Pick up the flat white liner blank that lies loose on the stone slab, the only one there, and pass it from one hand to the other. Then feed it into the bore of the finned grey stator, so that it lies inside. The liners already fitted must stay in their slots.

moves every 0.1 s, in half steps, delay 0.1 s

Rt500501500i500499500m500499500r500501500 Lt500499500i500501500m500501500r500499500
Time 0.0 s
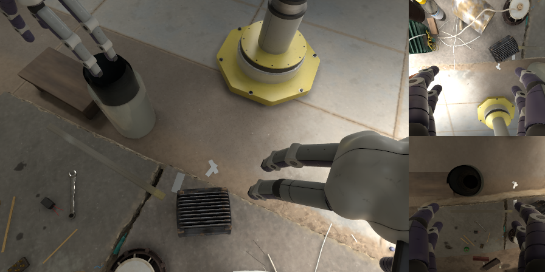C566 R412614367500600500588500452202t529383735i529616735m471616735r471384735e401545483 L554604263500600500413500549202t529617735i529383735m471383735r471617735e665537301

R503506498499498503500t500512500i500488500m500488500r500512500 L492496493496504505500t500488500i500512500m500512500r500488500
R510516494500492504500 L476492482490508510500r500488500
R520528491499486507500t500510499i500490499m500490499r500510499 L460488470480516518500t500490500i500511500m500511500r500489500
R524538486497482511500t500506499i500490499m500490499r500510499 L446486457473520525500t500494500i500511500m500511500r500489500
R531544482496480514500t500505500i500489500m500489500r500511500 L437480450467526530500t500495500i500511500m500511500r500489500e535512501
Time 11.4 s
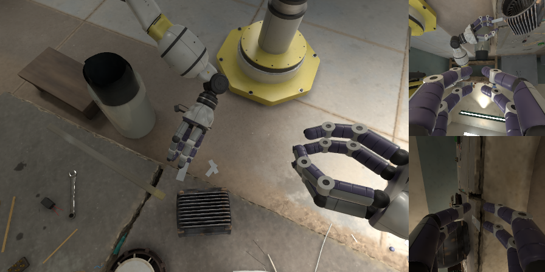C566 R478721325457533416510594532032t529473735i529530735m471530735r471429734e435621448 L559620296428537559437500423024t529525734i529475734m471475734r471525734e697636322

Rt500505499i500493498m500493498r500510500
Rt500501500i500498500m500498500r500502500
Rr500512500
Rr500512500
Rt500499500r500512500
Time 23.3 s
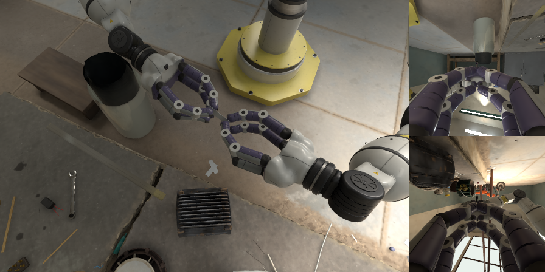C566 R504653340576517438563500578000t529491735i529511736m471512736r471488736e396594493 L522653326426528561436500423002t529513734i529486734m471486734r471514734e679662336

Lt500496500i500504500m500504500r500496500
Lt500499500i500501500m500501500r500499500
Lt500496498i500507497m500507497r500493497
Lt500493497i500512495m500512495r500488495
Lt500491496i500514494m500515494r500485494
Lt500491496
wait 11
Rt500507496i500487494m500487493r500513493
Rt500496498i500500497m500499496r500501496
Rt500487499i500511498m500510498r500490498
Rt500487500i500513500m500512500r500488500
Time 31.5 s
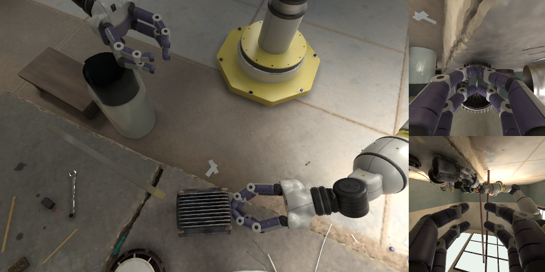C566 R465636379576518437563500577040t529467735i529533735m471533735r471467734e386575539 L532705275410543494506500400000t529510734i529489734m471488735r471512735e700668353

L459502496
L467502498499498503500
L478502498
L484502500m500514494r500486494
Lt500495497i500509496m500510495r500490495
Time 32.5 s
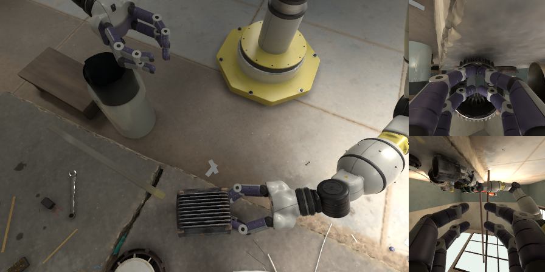C566 R465636379576517437564500577040t529467735i529533735m471533735r471467734e386575539 L520706274408538492508500400003t529514735i529486735m471485734r471514734e689673354

hold
L508500502t500495500i500505500m500504500r500494500
L517498502501500497500
L528498500t500495500i500505500m500504501
L531496501500500496500t500505499i500495499m500496500r500505499
L536502503501500490500i500495499r500506499
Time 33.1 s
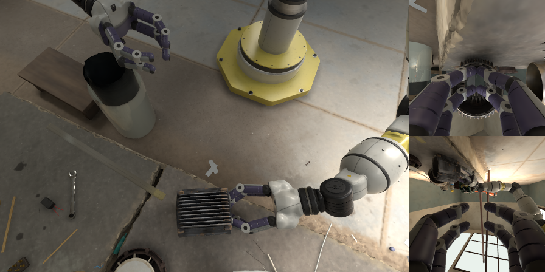C566 R465636379576517437564500577040t529467735i529533735m471533735r471467734e386575539 L523705274408539492508500400000t529511735i529488735m471487735r471511735e692672354

L531502503501502486500
L520506503502502476500
L510510501503502469500
L504510500504502466500
L503514498503502464500
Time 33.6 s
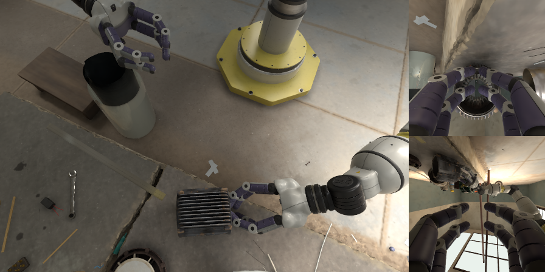C566 R465636379576517437563500577040t529467735i529533735m471533735r471467734e386575539 L530707275415553493508500400007t529517734i529483734m471483734r471517734e698664348

L503512498504502466500
R498500501 L500510500503500469500
L493508499502500478500
L481504499
R502500499 L481502499
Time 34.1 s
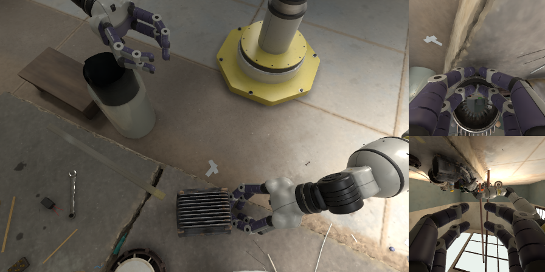C566 R465636379576517438563500577040t529467735i529533735m471533735r471467734e386575539 L531711274432573494509500400007t529517734i529483734m471483734r471517734e691658337

L484502500
hold
hold
hold
L500500500
hold
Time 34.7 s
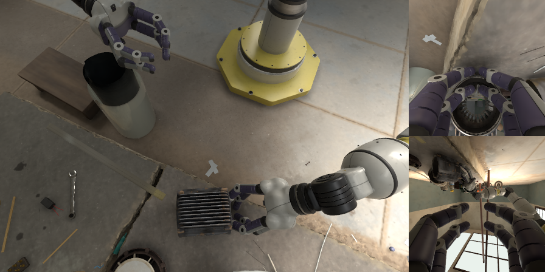C566 R465636379576517437564500577040t529467735i529533735m471533735r471467734e386575539 L528712274433574494508500400007t529517734i529483734m471483734r471517734e687659336

L496500500
L490502499
L484502500
L482502501
L482500501
L486500499
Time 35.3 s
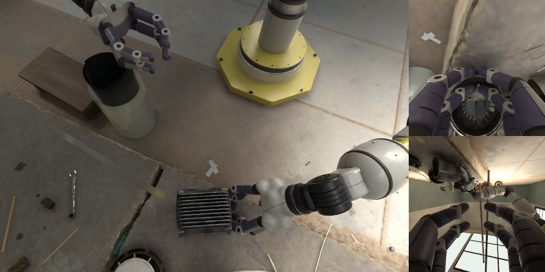C566 R465636379576517437563500577040t529467735i529533735m471533735r471467734e386575539 L525712274433574495508500400007t529517734i529483734m471483734r471517734e685660336

L489500497
L492500498
hold
hold
hold
Lt500496500i500505500m500505500r500496500
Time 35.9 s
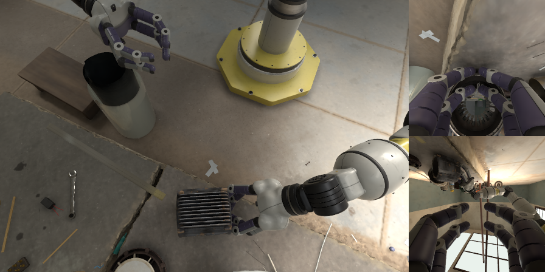C566 R465636379576517437564500577040t529467735i529533735m471533735r471467734e386575539 L523712274433574495508500400007t529517734i529483734m471483734r471517734e682660336

hold
Lt500496500i500505500m500505500r500496500
Lt500496500i500505500m500505500r500496500
Li500505500m500505500r500495500
L500498500t500496501i500506500m500506500
L503494501499502503500t500495500i500506499m500507499r500493499
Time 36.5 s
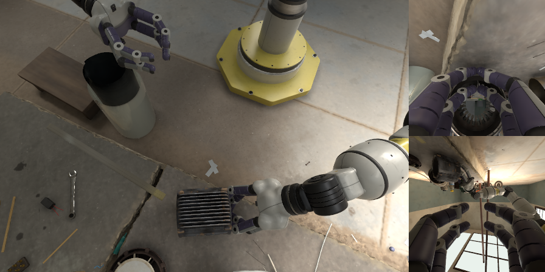C566 R465636379576517437564500577040t529467735i529533735m471533735r471467734e386575539 L523712274433574494508500400000t529512735i529489735m471488736r471513735e682660336

L503490501t500493499m500503498r500497498
L504488502499500503500t500494497i500509496m500509496r500491496
L504484502500500504500t500491496i500515494m500514494r500486494
L504484502500500504500t500488494i500520491m500519492r500481492
L503488501m500519492
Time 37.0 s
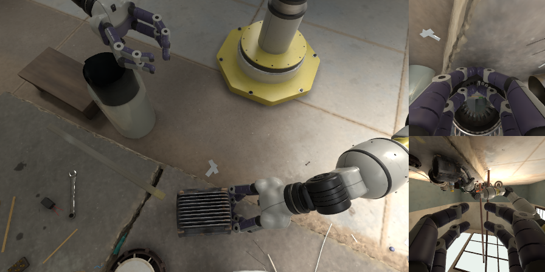C566 R465636379576517437564500577040t529467735i529533735m471533735r471467734e386575539 L523710274431572494508499400000t529510736i529489736m471489736r471513736e684660336

L501494502501500502500
L501496502
L501498502
hold
hold
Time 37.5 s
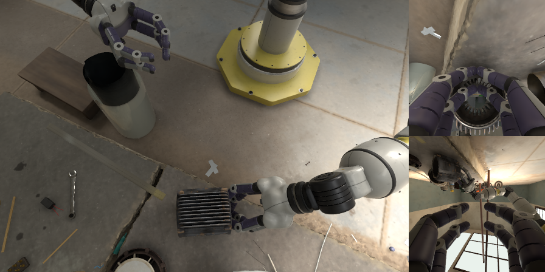C566 R465636379576517437564500577040t529467735i529533735m471533735r471467734e386575539 L524708275430571495508500400000t529510735i529490736m471489736r471513736e685660336

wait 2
L499502498494500501500
L501502497488500502500
L501502497478502501500
L500500496469502499500
L499500494462502498500
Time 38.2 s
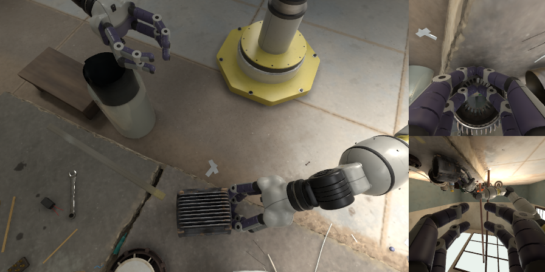C566 R465636379576517437564500577040t529467735i529533735m471533735r471467734e386575539 L524708274429570489507492401000t529510735i529490736m471489736r471513736e687660338

L502500495462502498500
L502500495461502499500
L501498493461502499500
L501500497467500498500
L501500497474500499500
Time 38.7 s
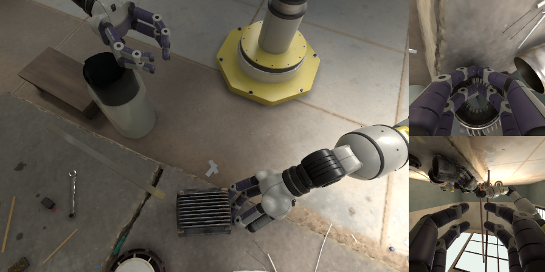C566 R465636379576517437564500577040t529467735i529533735m471533735r471467734e386575539 L524708272430565471504463407000t529510735i529490736m471489736r471513736e691663343

L499500498482500501500
L499502498489500501500
Lt500493496i500513494m500513494r500486494
Lt500501498i500502497m500502497r500496497
Lt500506499i500495498m500495498r500503498
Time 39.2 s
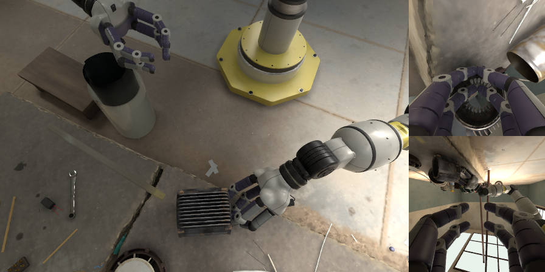C566 R465636379576517437564500577040t529467735i529533735m471533735r471467734e386575539 L524708270430560460503447415000t529510735i529490736m471489736r471513736e692666347

Li500494499m500495499r500504499
Lm500495500r500504500
Lm500498500
L502498499499502503500
L503498501499504507500
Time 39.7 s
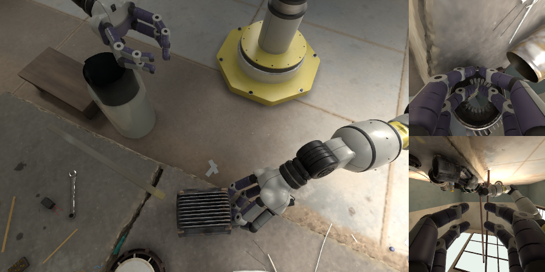C566 R465636379576517437564500577040t529467735i529533735m471533735r471467734e386575539 L524707270430559460504447415006t529516734i529484734m471484734r471516734e692667347

L506496503502506512500
L507496505509508516500
L512496505515506514500
L515498503520502511500
L518500504526500506500
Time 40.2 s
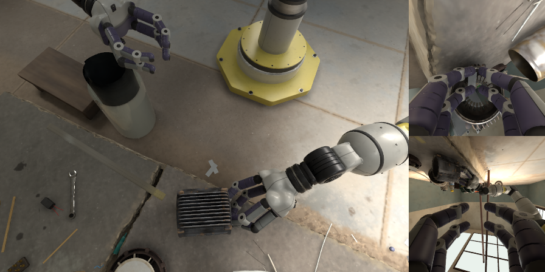C566 R465636379576517437564500577040t529467735i529533735m471533735r471467734e386575539 L525706271423554466505452413006t529516734i529484735m471484734r471517734e698663346

L516500505527500503500
L514498504525498500500e511470475
L511502503520498498500
hold
L503502501
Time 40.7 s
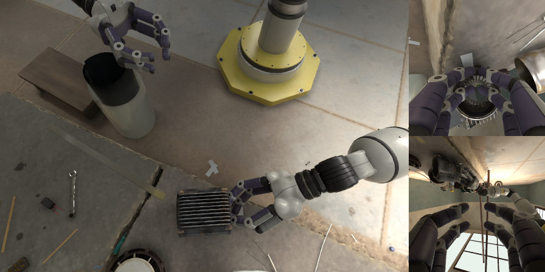C566 R465636379576517437564500577040t529467735i529533735m471533735r471467734e386575539 L529706273422558476508471405006t529516734i529484735m471484734r471517734e702657342

hold
hold
L498500501502500499500t500496500i500505500m500504500r500496500
L498502501505500497500
L496502500509498495500t500496500i500505500m500504500r500496500
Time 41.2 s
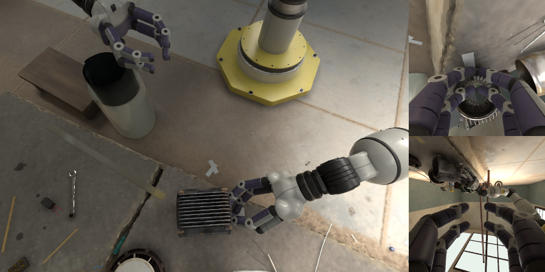C566 R465636379576517437564500577040t529467735i529533735m471533735r471467734e386575539 L529706273422559477508472404004t529515734i529485735m471484734r471516734e702656341

L494502501514498492500t500496500i500504500m500504500r500496500
L490500503517500490500m500504500r500496500
L489500501519500489500t500497499i500505498m500503499r500497499
L491502500519498489500t500496498i500507497m500504498r500495498
L491504500519498489500m500504498
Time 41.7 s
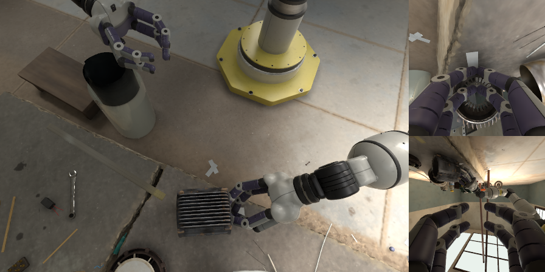C566 R465636379576517438563500577040t529467735i529533735m471533735r471467734e386575539 L527707274426566484507484402000t529511735i529489735m471489735r471512735e696655337

L492502502518500492500
L491502500516500491500
L494502501514500492500t500497499i500506498
L500504500
L507506501i500505498
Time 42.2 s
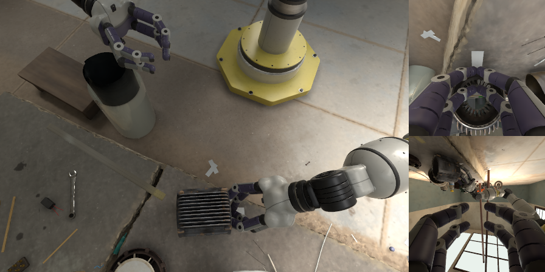C566 R465636379576517438563500577040t529467735i529533735m471533735r471467734e386575539 L525708275432573494508499400000t529511735i529489735m471489734r471511734e688654332

L509508500
L509508500t500497498i500506497m500504498
L509510500t500493497i500511495m500509496r500491496
L510510501t500490495i500515493m500514494r500486494
L507508501i500515494
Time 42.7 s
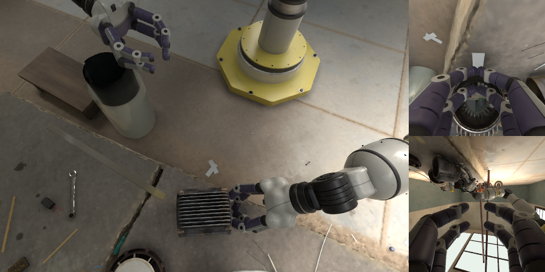C566 R465636379576517437564500577040t529467735i529533735m471533735r471467734e386575539 L527710275432573495508500400000t529511734i529490735m471489734r471511734e690654333

L507508501t500490496i500515494
L507508501
L510508501
L507508501
L504508500t500491496i500514494m500512495r500488495
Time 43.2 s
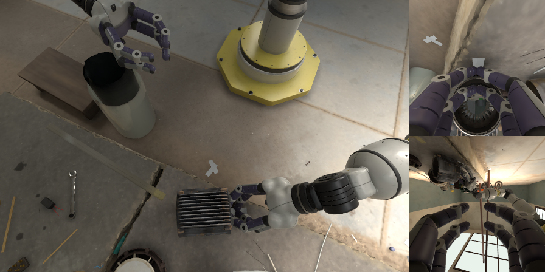C566 R465636379576517437564500577040t529467735i529533735m471533735r471467734e386575539 L530713275432573495508500400000t529510734i529490735m471490734r471510734e692654334

L500500500t500498499i500505498m500503499r500497499
L503500501t500496498i500507497m500505498r500495498
Lt500492496i500513494m500511495r500489495
Lt500490495i500515493m500513494r500487494
Lt500490496i500515494
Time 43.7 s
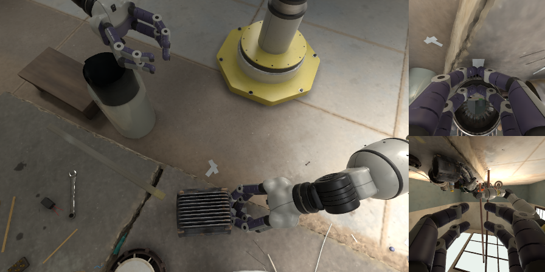C566 R465636379576517437564500577040t529467735i529533735m471533735r471467734e386575539 L530712275432573495508500400000t529511734i529490735m471489734r471511734e692654334

Lm500513495
Lr500487495
L500498500500504500500t500494498i500509496m500507497r500493497
L500496500500508500500t500498499i500504498m500502499r500498499
L499496498500516500500i500503498
L498498497500524500500m500502499
L498500497502530499500
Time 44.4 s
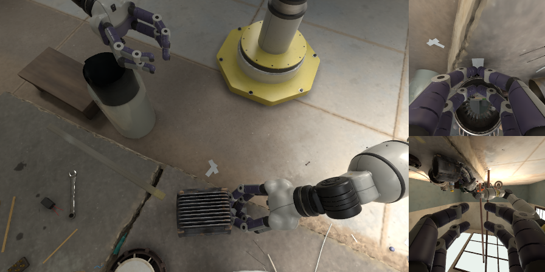C566 R465636379576517437564500577040t529467735i529533735m471533735r471467734e386575539 L530712275432573500500499400000t529511735i529489735m471489734r471512734e691653333

L496500498502530499500t500498499
L496500498500526500500
L496502500500522500500
L498504501500514500500
L499504498
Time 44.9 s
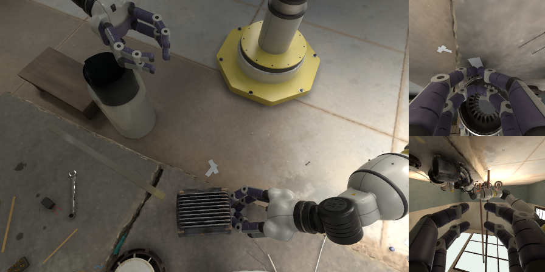C566 R465636379576518438563500577040t529467735i529533735m471533735r471467734e386575539 L530712276433573515478500403000t529512734i529489734m471489734r471511734e684651328

L500506500i500503499
L500508500t500498499
L500500500500500500500t500496498i500507497m500506497r500494497
Lt500492496i500512495m500511495r500489495
Lt500491496i500514494m500513495r500487495
Lt500491496i500514494
hold
Lt500491497
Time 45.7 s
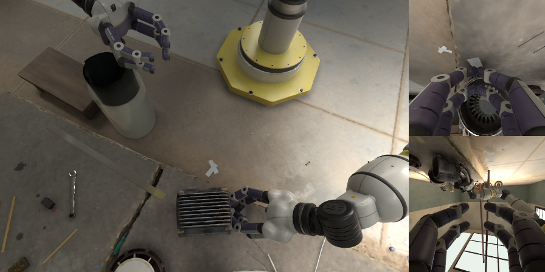C566 R465636379576517437564500577040t529467735i529533735m471533735r471467734e386575539 L529713276434573517475500403000t529511734i529490734m471490734r471511734e683651328

Lt500490497
L501502502499498498500t500496499i500506498m500505498r500495498
L504502502501494497500t500498499i500504499m500502499r500498499
L507504508502486499500t500497498i500506498m500504498r500496498
L509504511500476500500t500493497i500511496m500509496r500491496
L512504516498470501500t500490496i500514494m500513495r500487495
L513504518500466500500i500514494m500513495r500487495
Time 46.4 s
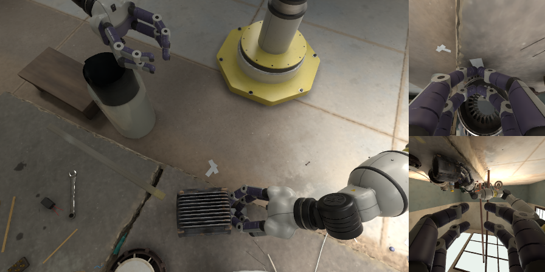C566 R465636379576517437564500577040t529467735i529533735m471533735r471467734e386575539 L530713276433574510485500401000t529511734i529490734m471490734r471511734e687651329

L515504522501464502500t500489496i500514494r500487495
L513504523501462502500
L513504523501462502500
L512504521500464500500
L512504521500466500500
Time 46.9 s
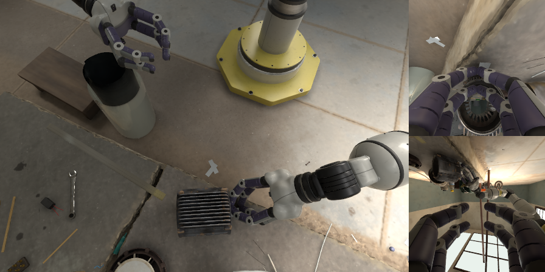C566 R465636379576517437564500577040t529467735i529533735m471533735r471467734e386575540 L534713280433573488518500402000t529511735i529491734m471490734r471510734e698654337

L512504521500466500500
L510504517500470500500
L508504514500474500500
L506504510500480500500
L505502509500486500500
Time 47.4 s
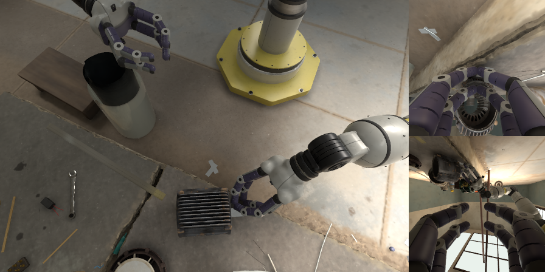C566 R465636379576517437564500577040t529467735i529533735m471533735r471467734e386575540 L537713283439573470544500410000t529511735i529491734m471490734r471510734e699663347

L503502505500492500500
hold
hold
L501484506t500491496i500513494m500512495r500488495
L504466516t500510501i500494500m500492500r500507500e508488491
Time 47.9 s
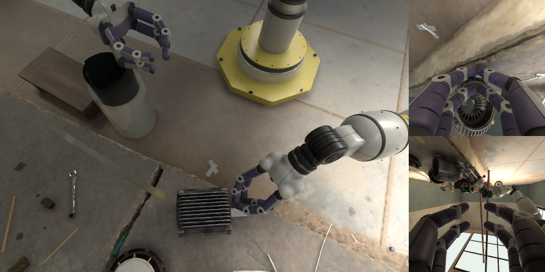C566 R465636379576517437564500577040t529467735i529533735m471533735r471467734e386575539 L538713284441573466550500413000t529511735i529491735m471490734r471510734e698666350

L510446534498504501500t500540504i500457504m500456504r500544504
L512444549498510501500t500560502i500431501m500431501r500568501
L504456555495522503500t500556498
L495468556492532507500i500466496m500467497r500533497
L490480552492538507500
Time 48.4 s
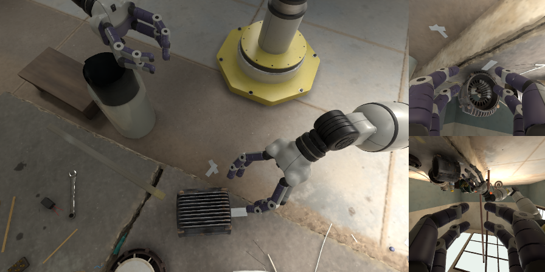C566 R465636379576517437564500577040t529467735i529533735m471533735r471467734e386575539 L539701294438572468544498410114t529570737i529430737m471429736r471570736e704662349

L489482550493540508500r500505499e541448472
L487480546492540509500e538446469
L487480546490538510500e533448472
L487476546491538512500e529450474
L488476544491536512500e527452475
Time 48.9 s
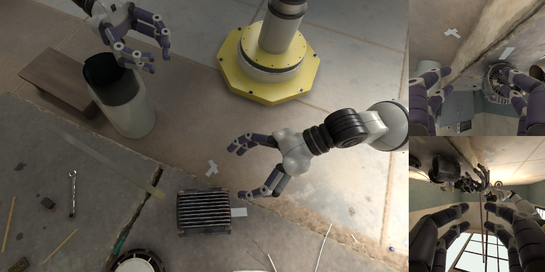C566 R465636379576517437564500577040t529467735i529533735m471533735r471467734e386575539 L536695307426565484513490401139t529582735i529418734m471417735r471583735e713651344

L490474540488536516500
L489468538488534519500
L489464534485532522500
L488464532485528522500
L491460528483526526500
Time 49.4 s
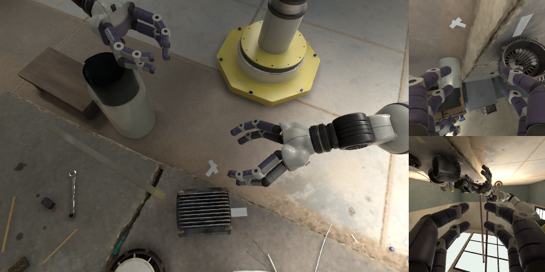C566 R465636379576517437563500577040t529467735i529533735m471533735r471467734e386575539 L532688319416554500486477404139t529582735i529417734m471417735r471583734e719640339

L492458523481522527500
L494456517480518530500
L495456512478512531500
L498456504477506532500
L498458497477500532500
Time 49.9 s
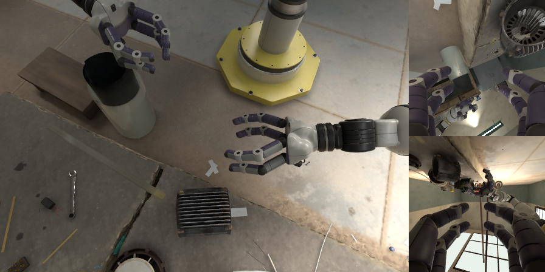C566 R465636379576517437564500577040t529467735i529533735m471533735r471467734e386575540 L530676325406534507477455414139t529582735i529417734m471417735r471583734e724634338

L499462489476494530500
L501468481476488527500
L503474473476480523500
L506482469477474520500e509526536
L507486471479474516500e507486496
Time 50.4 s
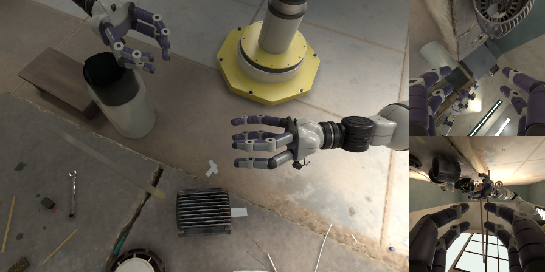C566 R465636379576517437564500577040t529467735i529533735m471533735r471467734e386575540 L530666322401515499491435424139t529583735i529417734m471417735r471583734e728644350

L508498470483474510500e505466472
L511508464483470503500e497462463
L513518463485468497500
L518526460483466491500
L521534460484466484500
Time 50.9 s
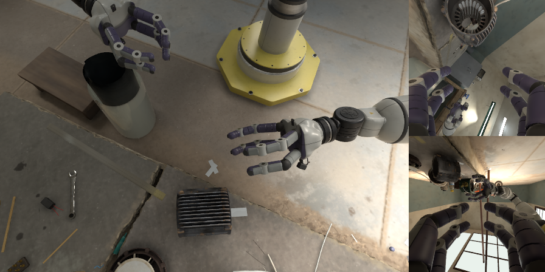C566 R465636379576517437563500577040t529467735i529533735m471533735r471467734e386575539 L532665312404504471515422439139t529583735i529417734m471417735r471583734e728638345

L520540463486468480500
L520544466489470476500
L522550469491472473500
L521550472494474469500
L523554475495476466500
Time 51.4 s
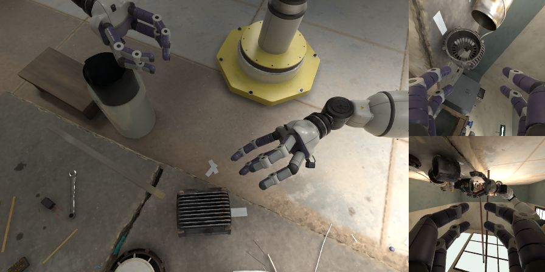C566 R465636379576517437563500577040t529467735i529533735m471533735r471467734e386575539 L539675301417514446515412454139t529583735i529417734m471417735r471583734e723638340

L525556479496480465500
L526558481498482464500
L522556483500484463500
L522556485501486461500
L523556487502488460500
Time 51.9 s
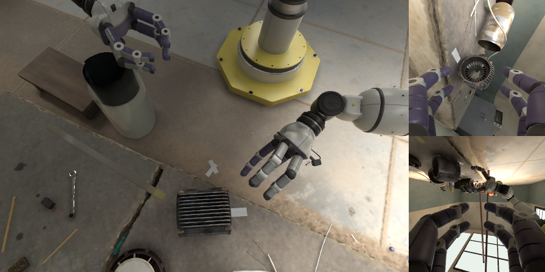C566 R465636379576518438563500577040t529467735i529533735m471533735r471467734e386575539 L546691295434533433496409459139t529583735i529417734m471417735r471583734e716640337

L524552489505490460500
L523552492506492462500
L523552492508494461500
L520554491507494459500
L511556487507494464500
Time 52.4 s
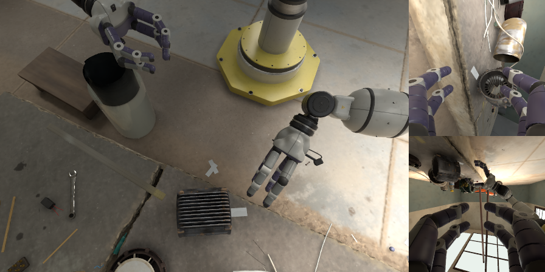C566 R465636379576517438563500577040t529467735i529533735m471533735r471467734e386575539 L554706293454555430468416456139t529583735i529417734m471417735r471583734e708642332

L497566479506496469500
L484568472506496478500e443522489
L476558470503498489500
L476544474502498496500
L481532483
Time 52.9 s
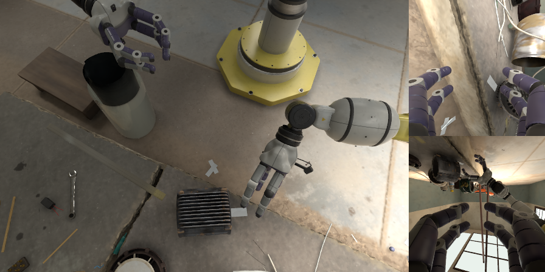C566 R465636379576517438563500577040t529467735i529533735m471533735r471467734e386575539 L554722287470566431451428452139t529583735i529417734m471417735r471583734e694647329

L489516488500500500500
L493506495
hold
hold
hold
L499502498
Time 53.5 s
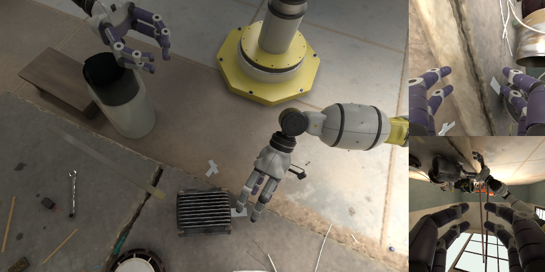C566 R465636379576517437564500577040t529467735i529533735m471533735r471467734e386575539 L551727284471567432450428451139t529583735i529417734m471417735r471583734e691650330

L498504497
L498506497
L500508496
L500508496
L498508497
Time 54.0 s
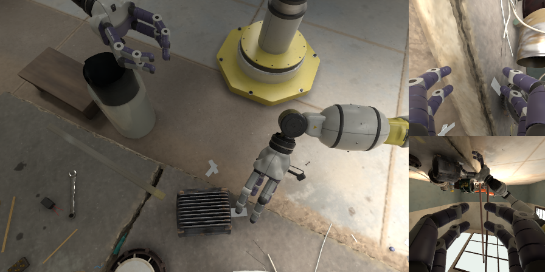C566 R465636379576517437564500577040t529467735i529533735m471533735r471467734e386575539 L551728283471567432450428451139t529583735i529417734m471417735r471583734e691650330

L498508497501500502500
L498508497
L500508496
L499510498
L500512500
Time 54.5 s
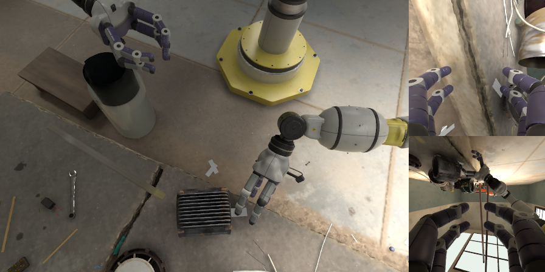C566 R465636379576517437564500577040t529467735i529533735m471533735r471467734e386575539 L550730282470567432451428451139t529583735i529417734m471417735r471583734e690650330

L501512502
L500512500
L500512500
L500512500
L500500500
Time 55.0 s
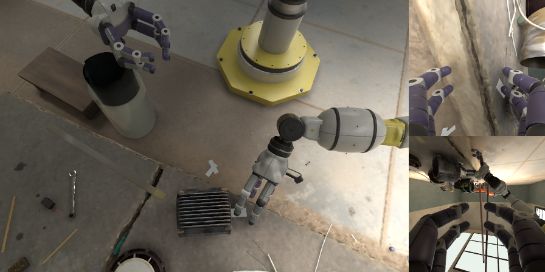C566 R465636379576517437564500577040t529467735i529533735m471533735r471467734e386575539 L550733283470567432451428451139t529583735i529417734m471417735r471586734e690651331

L500496500r500495501
hold
Lr500496501
Lr500496501
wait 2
L502504503500498500500r500496500
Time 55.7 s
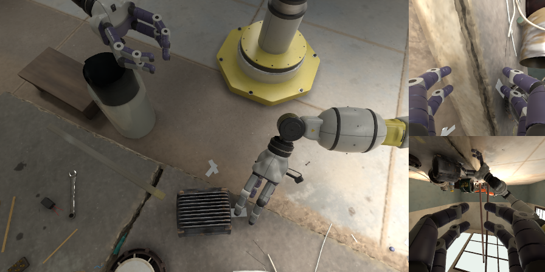C566 R465636379576517437564500577040t529467735i529533735m471533735r471467734e386575539 L550732283470567432451428451139t529582735i529417734m471417735r471584735e690651331

L501506506500494500500
L498506517499484498500r500495500
L494504526501472497500
L491504537501462497500
L489504536501458497500r500494501
